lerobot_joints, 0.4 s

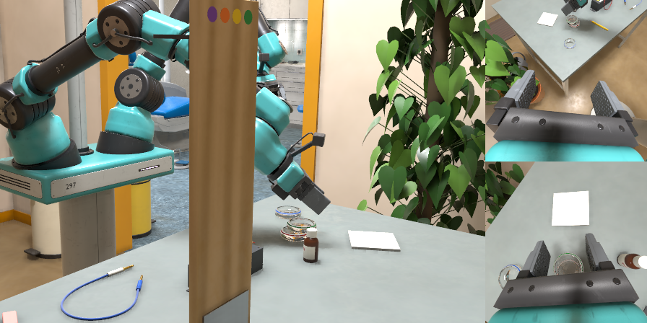R joints -11 62 71 37 11 110, 832 -22 89, 59 48 -65, 64 -77 1, 61. L joints 19 13 127 84 31 28, 482 277 241, 65 -54 -54, -71 -68 -18, 94. Camera 1383 -1017 420, -59 78 -22, 79 61 2
{"right_j1.pos": -11.0, "right_j2.pos": 62.0, "right_j3.pos": 70.6, "right_j4.pos": 36.7, "right_j5.pos": 11.0, "right_j6.pos": 110.2, "right_grip.pos": 65, "left_j1.pos": 19.2, "left_j2.pos": 13.0, "left_j3.pos": 126.7, "left_j4.pos": 83.6, "left_j5.pos": 31.4, "left_j6.pos": 28.4, "left_grip.pos": 100}

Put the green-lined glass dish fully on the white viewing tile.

{"right_j1.pos": -7.5, "right_j2.pos": 56.8, "right_j3.pos": 79.2, "right_j4.pos": 54.6, "right_j5.pos": 12.4, "right_j6.pos": 88.3, "right_grip.pos": 100, "left_j1.pos": 19.2, "left_j2.pos": 13.0, "left_j3.pos": 126.8, "left_j4.pos": 83.6, "left_j5.pos": 31.4, "left_j6.pos": 28.4, "left_grip.pos": 100}
